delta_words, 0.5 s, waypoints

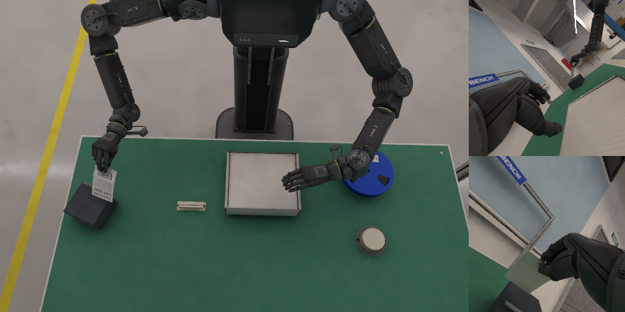R -419 1021 416, -24 54 -80, -18 -84 -51, 0, tips 13 34 104, 20 44 105, 5 44 105, -9 35 48, -18 35 44. L 165 1026 373, -65 75 -15, 73 67 17, 47, tips 13 -10 105, 18 -69 106, 4 -69 105, -11 -70 102, -23 -71 92. Base. Camera 1194, -1 91 41, 100 1 0

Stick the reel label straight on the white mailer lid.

R right 210 up 8 tipnear 2 ccw 9t501504499i499498500m500497498r500500500l500500500 L right 0 open 1t499500500i500500500m500501500r500500500 B500500500
